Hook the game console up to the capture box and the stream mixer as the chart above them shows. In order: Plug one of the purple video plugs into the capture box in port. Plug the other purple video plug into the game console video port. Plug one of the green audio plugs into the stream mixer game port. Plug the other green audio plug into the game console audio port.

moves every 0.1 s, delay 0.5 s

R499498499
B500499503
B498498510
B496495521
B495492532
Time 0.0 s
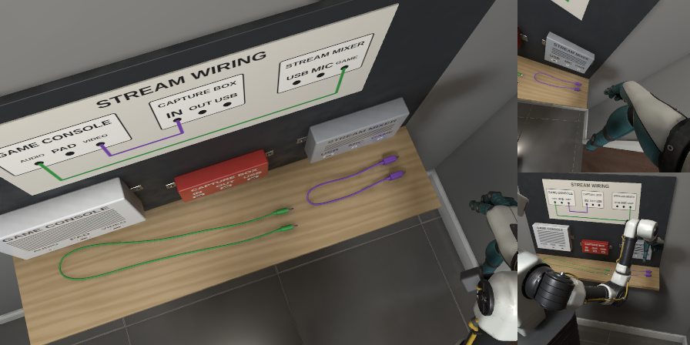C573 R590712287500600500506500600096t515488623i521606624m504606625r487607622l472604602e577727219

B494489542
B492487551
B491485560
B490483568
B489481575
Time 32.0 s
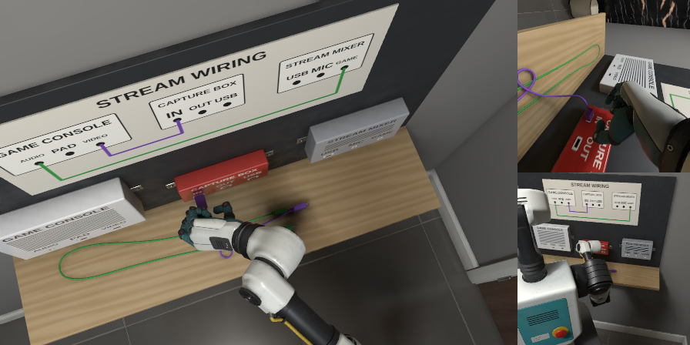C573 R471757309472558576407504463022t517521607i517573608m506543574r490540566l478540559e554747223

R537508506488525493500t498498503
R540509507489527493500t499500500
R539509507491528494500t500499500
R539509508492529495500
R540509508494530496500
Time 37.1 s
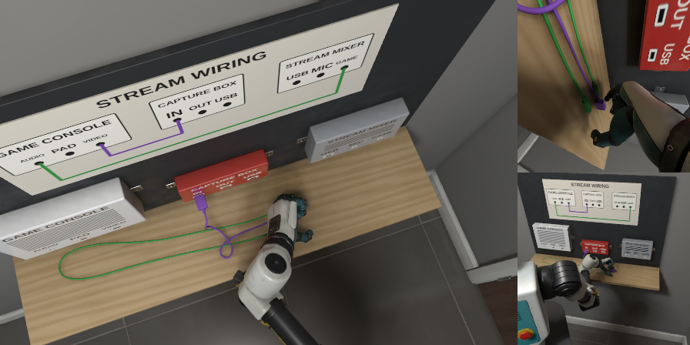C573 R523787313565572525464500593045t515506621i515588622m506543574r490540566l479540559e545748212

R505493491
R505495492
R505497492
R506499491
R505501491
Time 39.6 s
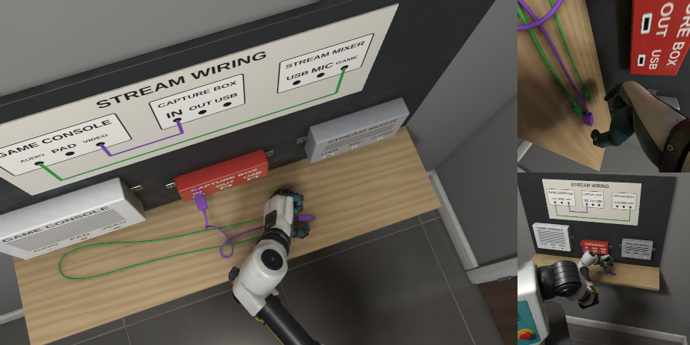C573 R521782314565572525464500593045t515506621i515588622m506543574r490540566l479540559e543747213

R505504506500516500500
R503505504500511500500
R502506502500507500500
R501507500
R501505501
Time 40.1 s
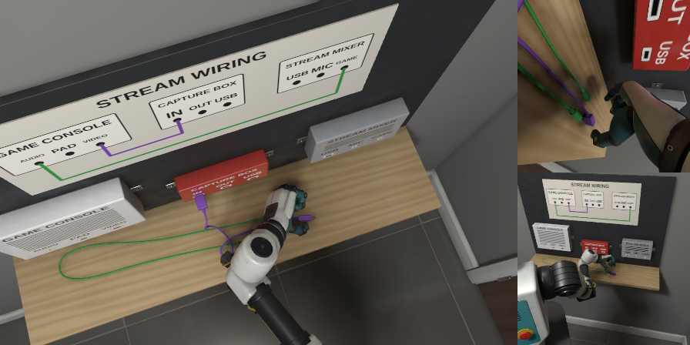C573 R523784316568572511484500599045t515506621i515588622m506543574r490540566l479540559e536742218

R500502502
R500498504
R501495505
R501492506
R502492506
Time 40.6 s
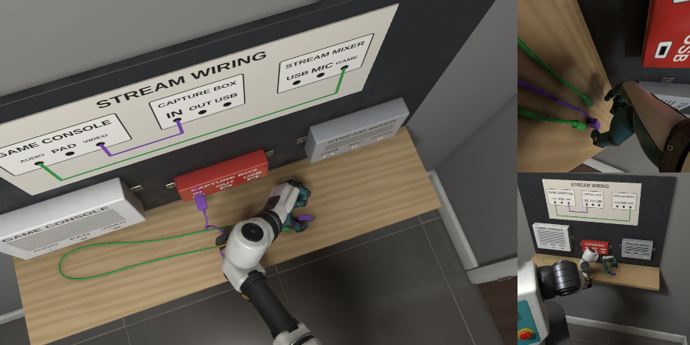C573 R524788318569572501498500600045t515506621i515588622m506543574r490540566l479540559e528734224

R502493507
R503494506
R503495504
R502495500501497500500
R500494494500494500500
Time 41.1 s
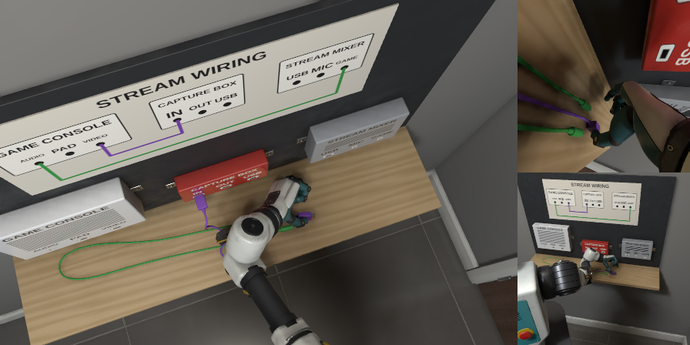C573 R524787321569572501498500600045t515506621i515588622m506543574r490540566l479540559e526731226

R497493486500492500500
R494490483500493500500
R492491481
R492492484
R494495489
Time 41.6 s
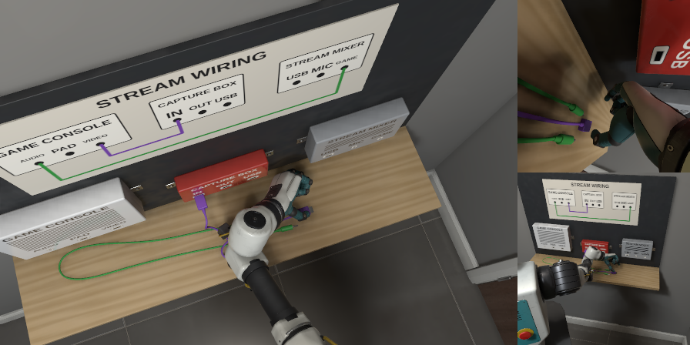C573 R525786324569572503496500600045t515506621i515588622m506543574r490540566l479540559e526728229

hold
hold
hold
hold
hold
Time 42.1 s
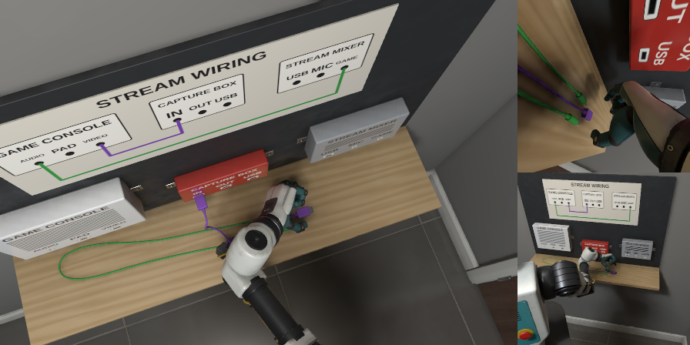C573 R522783317569572508488500599045t515506621i515588622m506543574r490540566l479540559e533739220

hold
R501497499
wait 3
R501501498500498500500t501502498i500496494
R502503498500495500500t501510491i501488486
R503506497500493500500t501512486i501489487
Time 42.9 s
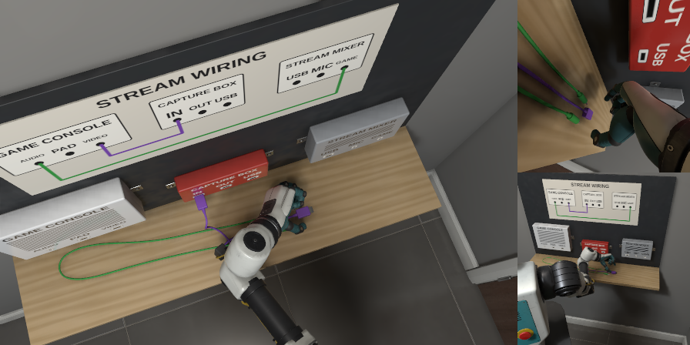C573 R522782316569572508488500599045t515506621i515588622m506543574r490540566l479540559e532739220

R504507498501493500500t501510488i501490492
R504508498501492500500t501508494i500498498
R504507498500492500500t500501499i500497500
R504507497500492500500t500503499i501492498m500500499r500500499l500500499
R503507498500493500500t500499500i500497500m500500501r500500501l500499500
R502507498t500503499i500497499m500500499r500500499
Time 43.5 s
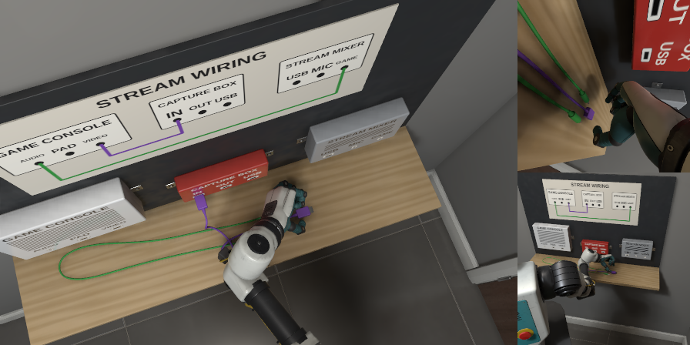C573 R522784316568572512483500598030t516515613i516577610m506543574r490540566l479540559e535741219

R501506499500498500500t501511497i501491497m500500497r500500498l500500499
R500506498t501502500i500501501m500501500r499500500l500500501
R500505498t500499501m500500501r500500501
R500504498
R500502499
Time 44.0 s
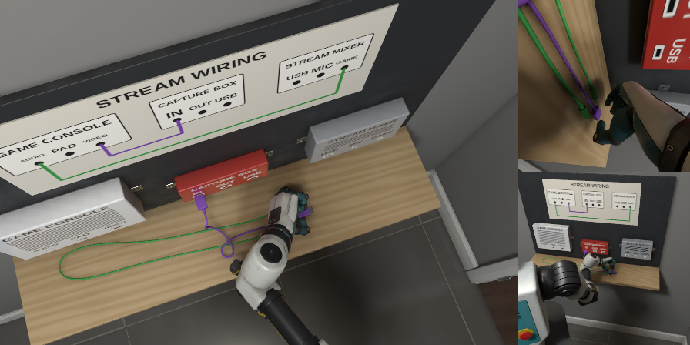C573 R524789316566572521470500595019t516521606i517568607m506543574r490540566l479539559e541745215

R500500499t500499500i500501500
hold
hold
Rt501505500i501495500
hold
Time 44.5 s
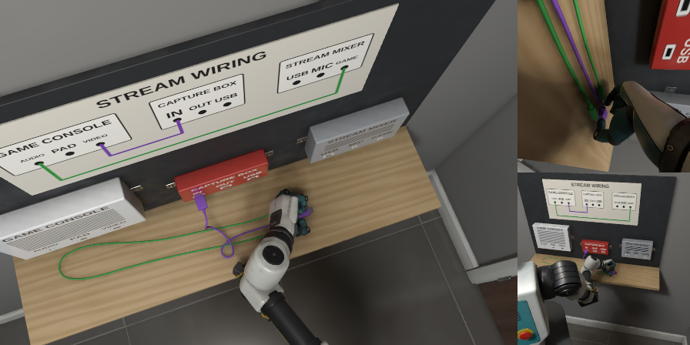C573 R524792316566572522468500595017t517524606i517570608m506544574r490540566l478539560e541745215

Ri500495500
Rt500502500i500495500
Ri500495500
Rt500502500i501495500
Rt500503500i500499500
Rt500506497i501493496m500500499r500500499l501500499
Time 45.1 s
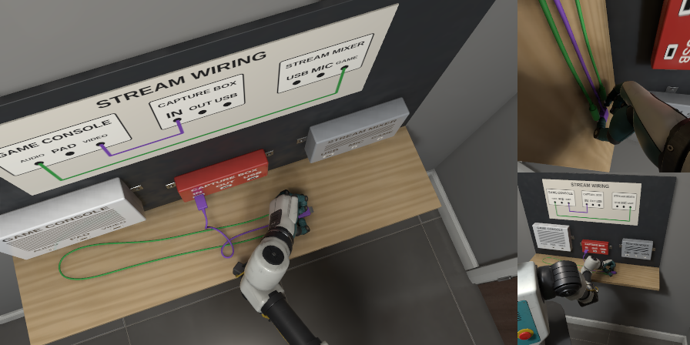C573 R524793316566572522468500595012t517527606i518566608m506544574r490540566l478539560e541745215

Rt502514493i503486492m500500497r500500497l501500497
Rt502515493i503484491
Rt501509496i502489494m500500497r500500497l501500497
Rm500500497r500500497l501501497
Rt500507496i502491495m500500497r500500497
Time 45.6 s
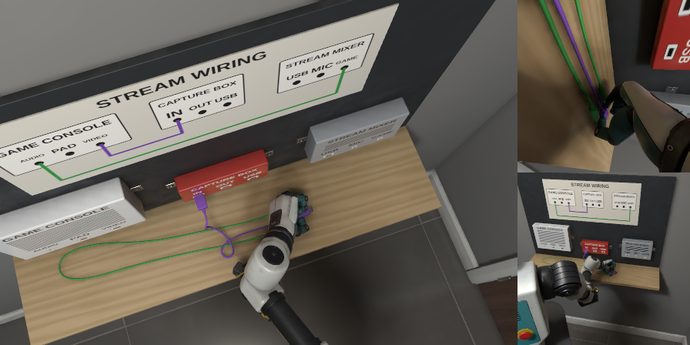C573 R524793316566572522468500595008t517530607i518563608m506543574r490540566l478539560e541745215

Rm500500497r500500497l500500498
Rm500500497r500500497l500500498
Rt500509496i502488494m500500497l500500498
Rt501508496i502489494m500500497r500501497l500501498
Rt500507497i501490495m500500497l500501498
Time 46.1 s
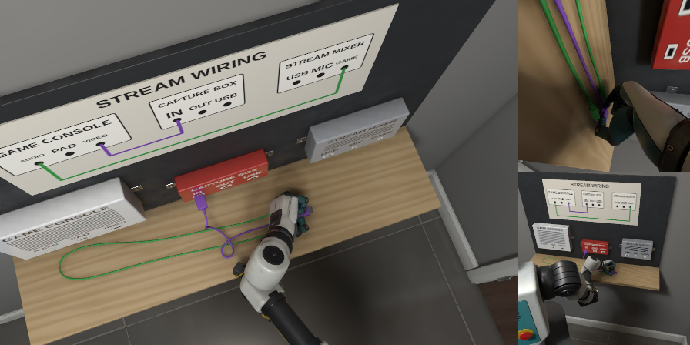C573 R524793316566572522468500595007t518530606i518562608m506544569r490540562l479539555e541745215

R500495499i502490495m500501498
R500488499r499501499l500501499
R499480498500499500500m500501499
R498475496499498500500r499502499
R493474492497496501500l500501500
R486477488494492501500
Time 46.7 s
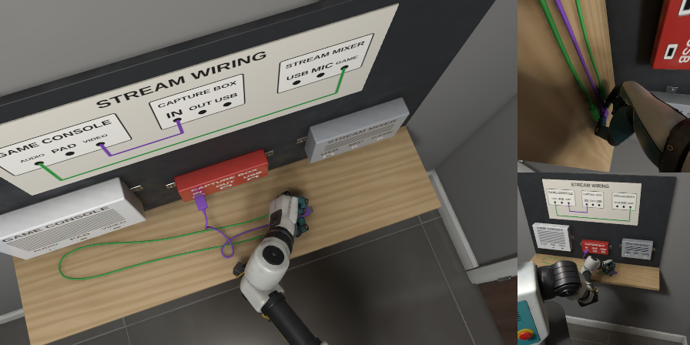C573 R524793316566572522468500595007t518531606i518562608m506544564r490541557l479540552e541745215

R479481484491487501500
R475484482490484501500
R473484479490482502500
R473485478491481502500
R474485477493481502500t500508496i501489494
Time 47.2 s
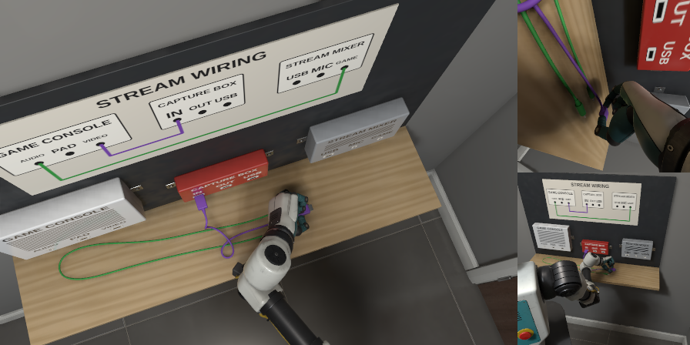C573 R523785315565573523465502594008t518531606i518562608m506545562r490542556l478542551e543746214

R473485477494480503500t501510495i502487493
R473485478495480503500t501509495i502488493
R473485480496479503500t501510495
R472486482497480503500t500512494i503486492
R471485484498479503500t500514492i503484490
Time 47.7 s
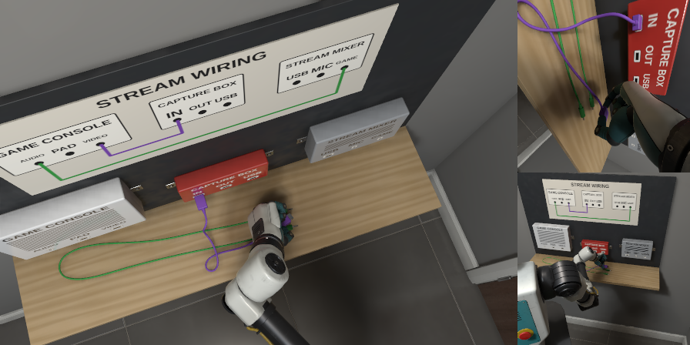C573 R511777307556578527442514580008t518531606i518562608m506545562r490543556l478542551e544748211

R471485486499480503500t500514493i503484491
R471485488501479503500t500510495i499488493
R470486488502479504500t502512493i494487491
R470486489503479504500t504514492i495485490
R471486489503480504500t504516491i501482488
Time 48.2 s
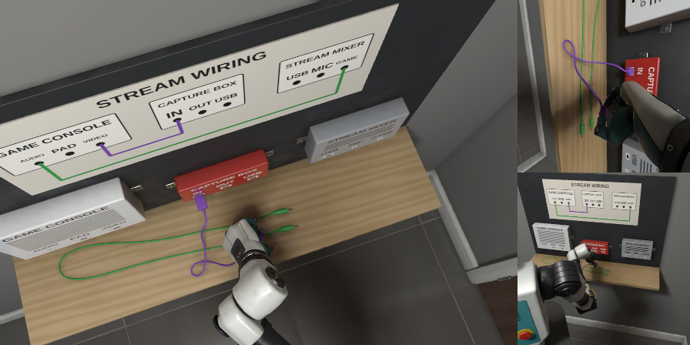C573 R497771297541582539417516553008t518531606i518562608m506545562r490543556l478542551e543750208

R471486488504480504500t503518490i503480487
R471486488505481504500t502518489
R471486489506480505500
R470486490507480505500t501518489
R470486490507481505500
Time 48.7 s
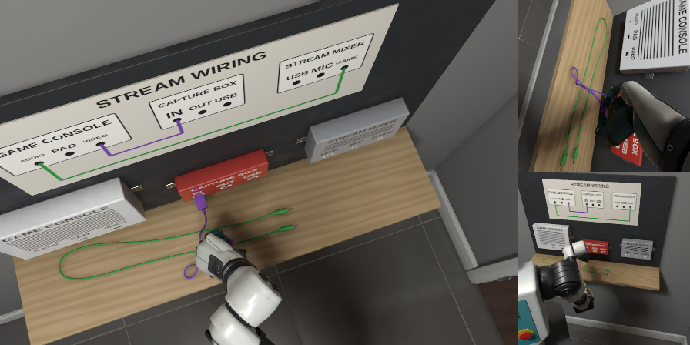C573 R481765292521583551403511521007t517531606i519563608m506545562r490543556l478542551e540750207

R472488492507483505500
R477489495506486505500
R484493498505490503500
R492495499t501516491i504482489
Rt500512494i503486492r500501499l500500499
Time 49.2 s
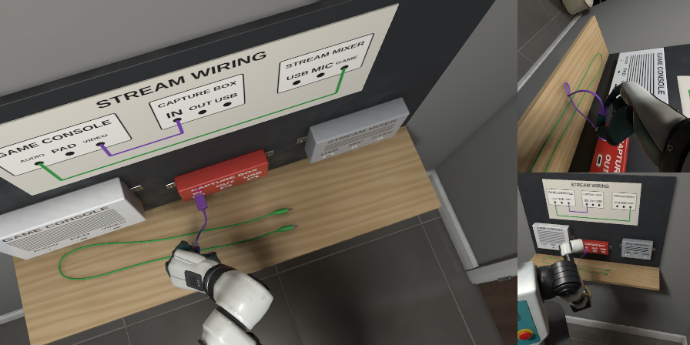C573 R466758288496578562401504488007t519531607i518562608m506545562r490543556l478542551e536749206

R500498498500500501500t499507496i502490495m500501499
Rt499506496i502491495
hold
Rm500500501
hold
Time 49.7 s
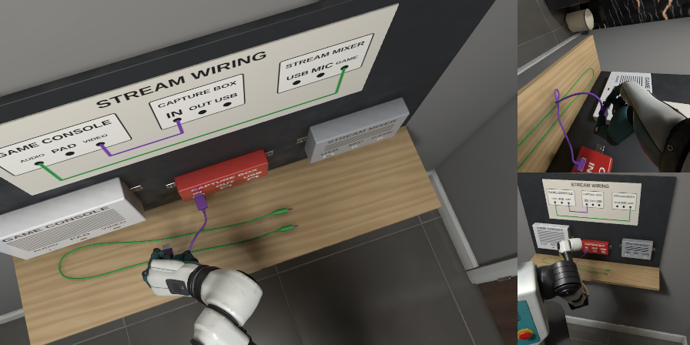C573 R455754286478572566405501468007t519531606i518562608m506545562r490543556l478542551e533748207

hold
R492498499
R479498499499499501500
R463497500498498502500
R452498500498497503500
R451498500498498503500t499507496i501489494r500500501l501500501
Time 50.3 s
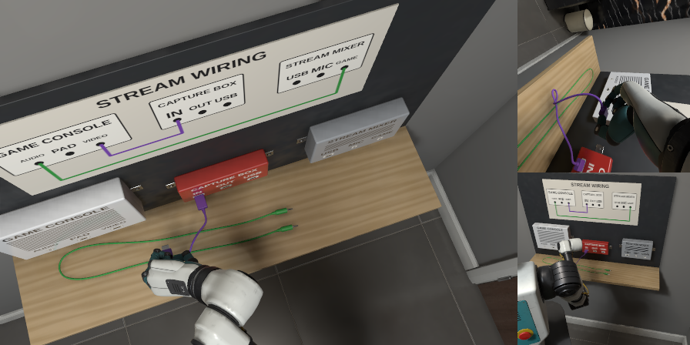C573 R455754286477572566405500468008t519531606i518562608m506546562r490543555l478542550e533748207

R457498499499498503500t500509495i502487493
R472497499t500512494i503485492
Rt500514492i503484490
Rt501516491i504482489
R501498499500500501500t500511494i500486492r500500499
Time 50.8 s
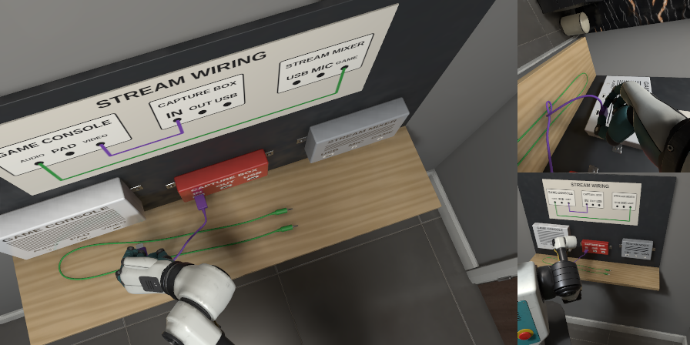C573 R440754287473573564406496465008t519531606i518562608m506546563r490543555l478542550e522743207

Rt501507496i496490494m500500499l500500499
Rt502506497i500490495
hold
hold
hold
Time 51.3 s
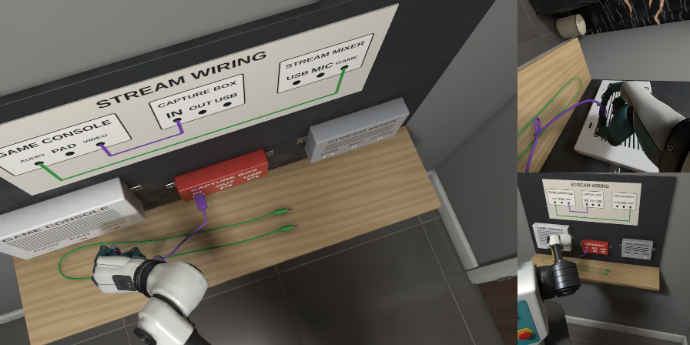C573 R430754287471572563407494464007t517531606i522562608m506546563r490543556l478542551e513738208

hold
hold
hold
R500498498
R500499499
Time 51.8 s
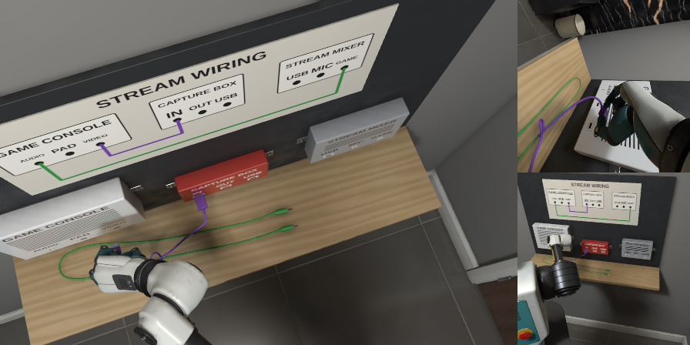C573 R430754287471572563407494464008t519531607i518562608m506546562r490543555l478542550e514738208

R500507503501500497500
R499517508503500495500
R498525513504499493500
R498527515504499492500
R498518514503500494500t499509495i502489494m500499501l501500501
R498509510502500497500t500511494i503487492
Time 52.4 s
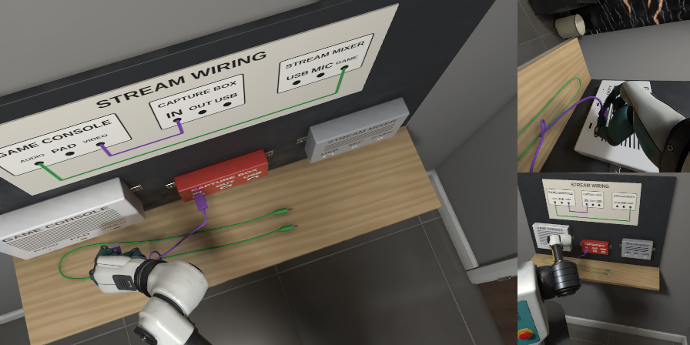C573 R430755287471572562407494464008t519530607i518562608m506546562r490543555l478542550e514738208

R499501505t500514493i503485491
R500499501t500510495i502488493
Rt499507496i501491495m500501500
hold
hold
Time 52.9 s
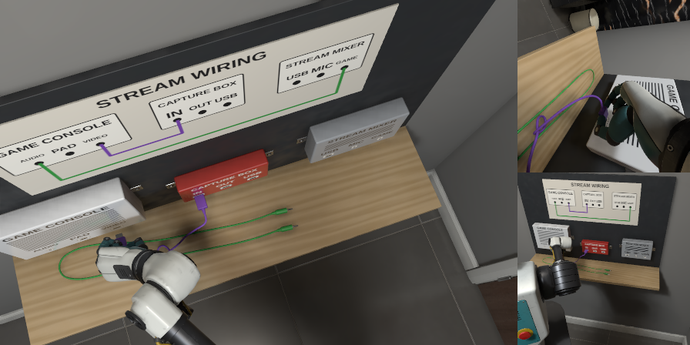C573 R429766294478572566407506463008t518531607i518562608m506545562r490543555l478542550e510734211

hold
R499498500501500500500
R498498501
R497498503501500499500
R498498503
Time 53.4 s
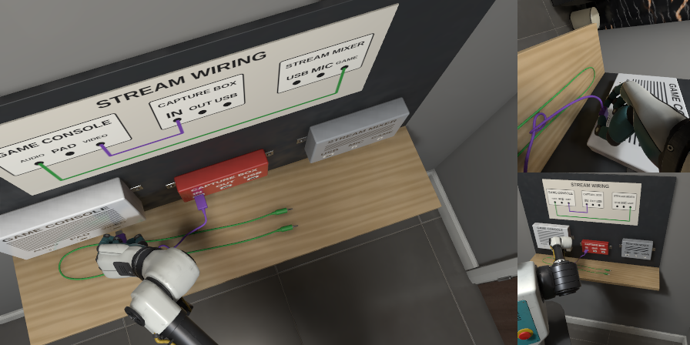C573 R429766295478572566407506463008t518531606i518562608m506546562r490543555l478542551e510732212

R498498502
R499498501
R500498501
R500498502501500500500
R501498503503500497500t500509495i502488493
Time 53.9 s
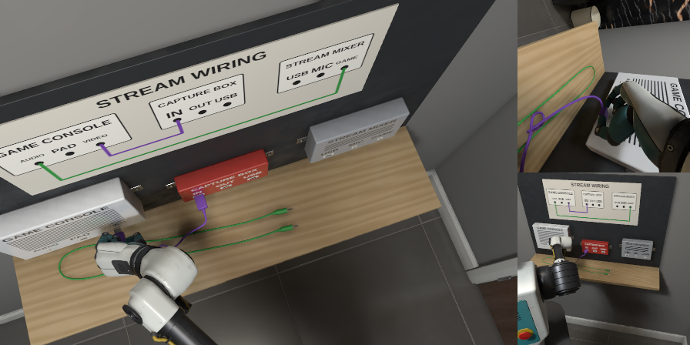C573 R428766297479571567407507463008t518531606i518562608m506546562r490543555l478542551e509731213

R501498503504500494500t501511494i503486492
R501498502505500493500t500513493i503484491
R502497503505500495500t501515492i504483490
R502498502503500502500t501517491i504481489
R501498502500500509500t500518490i504480488
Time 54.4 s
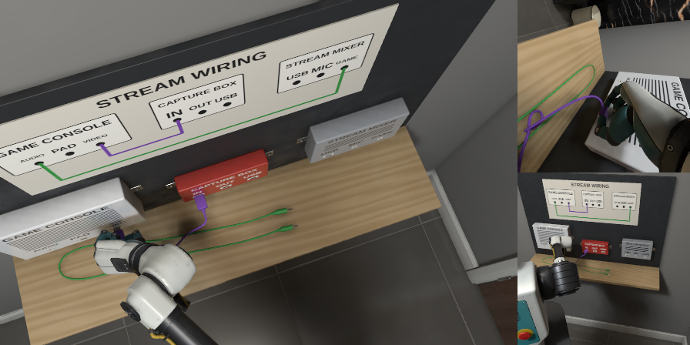C573 R428767298479571568407508463008t518531606i518563608m506546562r490543555l478542551e508729214

R500498502499500513500
R499497502499500513500
R498498502500500509500
R499498502502500502500
R500498503505500494500
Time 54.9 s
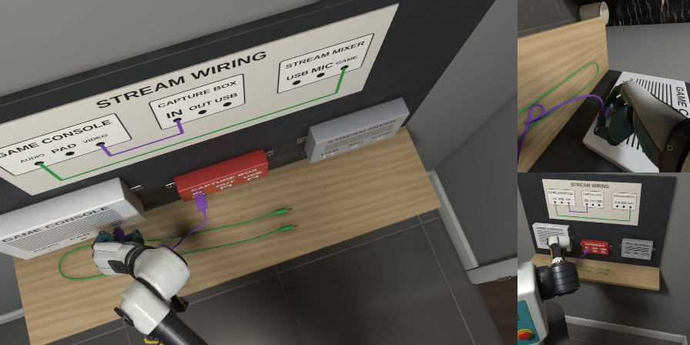C573 R428766298482568571408514463008t519531606i518562607m506546562r490543555l478542551e507729213

R501497503507500489500
R500497503506500493500
R500497503503501500500
hold
R501497503
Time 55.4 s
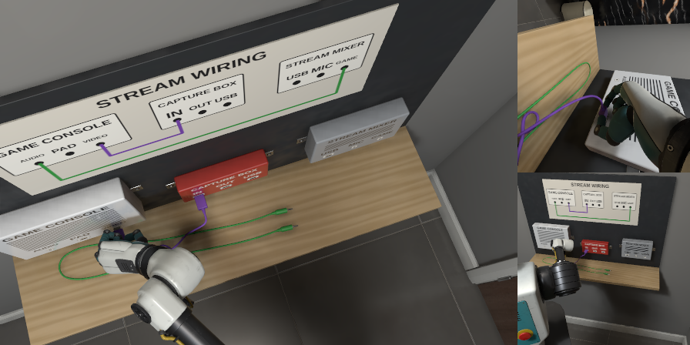C573 R427766298473565571407502463008t519531606i519562607m506546562r490543555l478542551e511733213

R501497503501500500500
hold
hold
R500497504501500503500
R500497506501500505500
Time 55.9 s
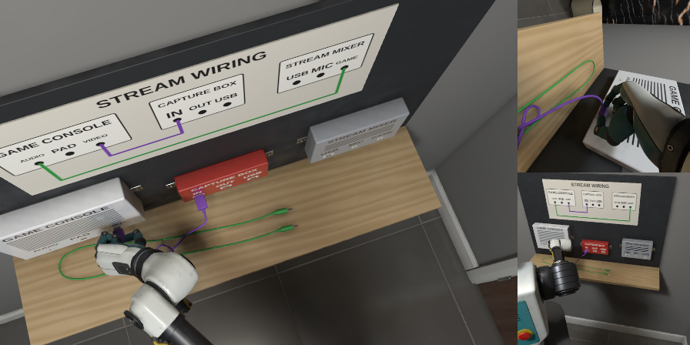C573 R427766298477562575407509464008t519531606i519562607m506546562r490543555l478542551e509732211

R500497507503500502500
R499496508505500497500
R499496508504501501500
R499496509501501507500
R499497510502501502500
R498497510504500493500
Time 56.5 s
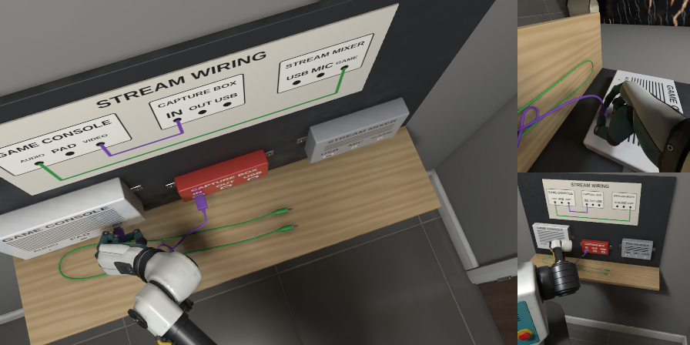C573 R427766299474561575407506463008t519531606i519562607m506546562r490543555l478542551e510733212

R499496508503500494500
R500497507501500500500
R501497507500500503500
hold
hold
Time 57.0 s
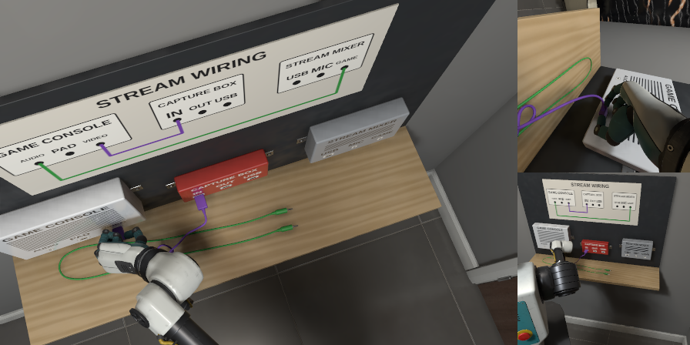C573 R427766300474558577407507464008t519531606i519562607m506546562r490543555l478542551e511733212

R500497503
R500498499
R500498497
R501498497
R500498499
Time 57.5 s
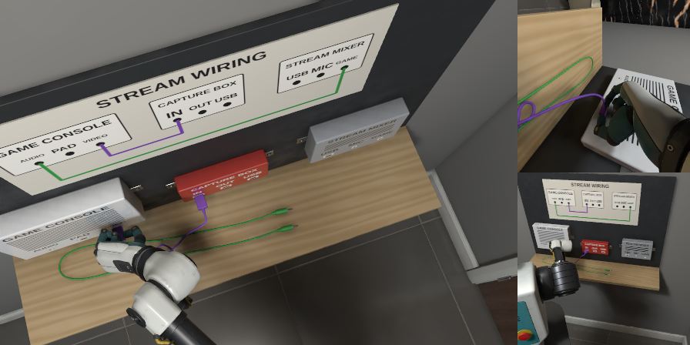C573 R427766300475558577407508463008t519531606i519562607m506546562r490543555l478542551e510732212

R499498502
hold
R499498501
hold
hold
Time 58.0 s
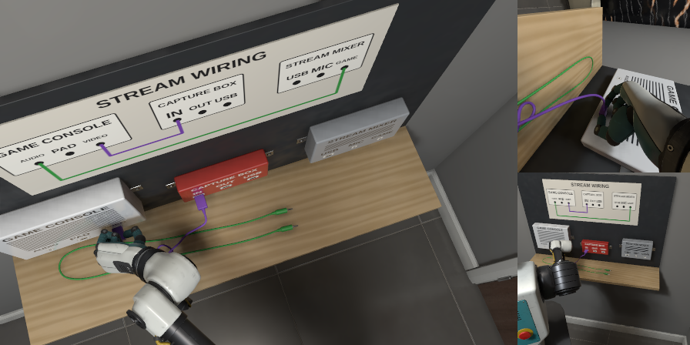C573 R427766300475558578407508464008t519531606i519562608m506546562r490543555l478542551e510733211

R500498500t500514492i502485491
R500498499t500505498i501494498
Rt500499500i500501500
Rt500496500i500503500
Rt499494500i499505500
R500497499t498490501i498511500m500499505r500498504l500498504
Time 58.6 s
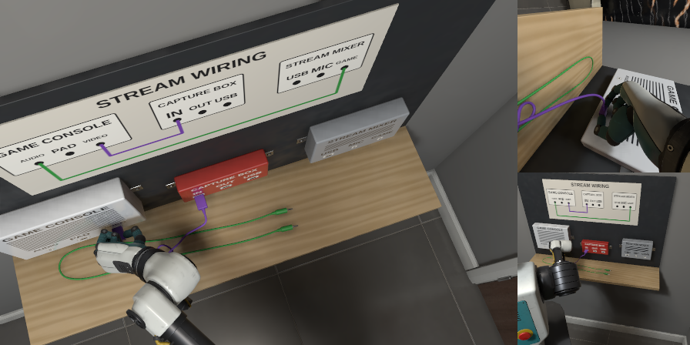C573 R427766300475558578407508464008t519531606i519562608m506546562r490543555l478542551e510733211

R501492497t498493500i498508500m500499506l500499503
R502487494t499497500m500500506r500498507l501498506
R503483488m500500506r500500504l500500503
R505481484m500499505r500500504l500500503
R506483481t499500500m500499504r500500502l500500502
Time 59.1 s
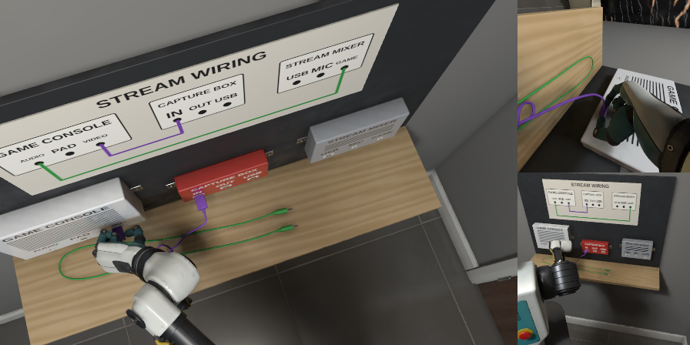C573 R426766300475558578407508464015t519526606i518566608m506546563r490543556l478542551e510733211

R505486481r500500502
R503492487m500500501r500500502
R502495494l500499501
Rr500499501
Rr500499501
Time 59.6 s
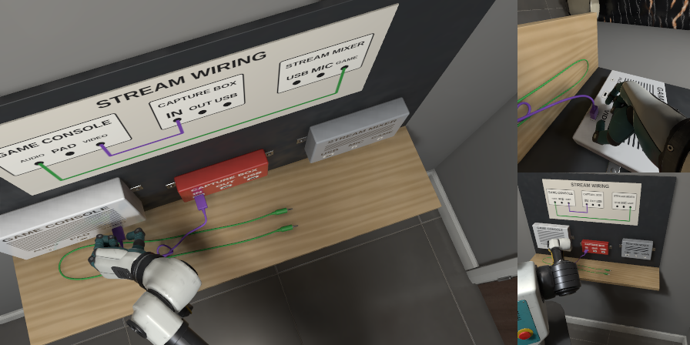C573 R428760296475557578407508464022t517521607i517573608m506544572r490541563l478540557e511736209

Rl501500501
R506499498498503499500t501505500i501495500
R516501498494509497500
R528503499490515494500i501495500
R538504500488521493500i500496500
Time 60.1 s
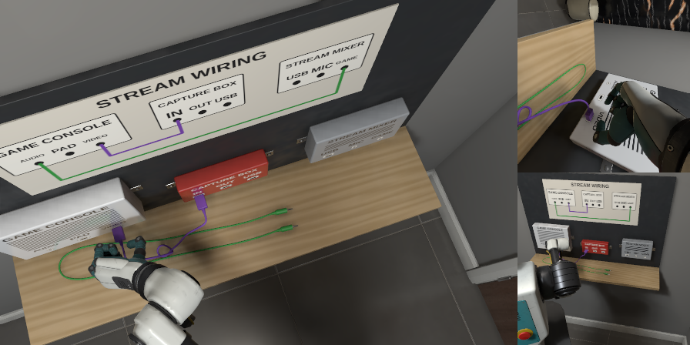C573 R429757292475558578407508464022t516521607i517573608m506544574r490541566l478539559e512739205

R543504500488524493500t500501500i500497500
R545505499488527493500t500502500
R545506498490528493500t500500499
R547506498492529494500t500503498i501495498m500500499r500500499l500500499
R547507497494529495500t500502500i500499500m500500501r500500499l500499500
